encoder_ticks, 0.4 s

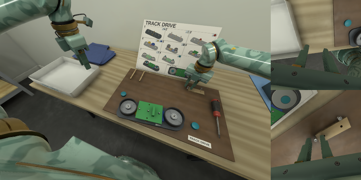R joints 107 20 -105 69 -109 95 -142, 612 -136 34, 0 0 -100, -34 -94 0, 22. L joints 131 74 -98 119 154 -130 71, 408 351 191, 0 0 -100, -39 -92 0, 35. Torso joints 246. Base. Camera 177 28 424, 59 23 -78, 36 -93 0
3262,2279,851,2828,804,3125,433,22,3534,2889,933,3402,3795,570,2852,35,246,0,0,2048

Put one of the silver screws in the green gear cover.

3262,2278,851,2825,805,3126,431,0,3534,2889,933,3402,3795,570,2852,35,246,0,0,2048
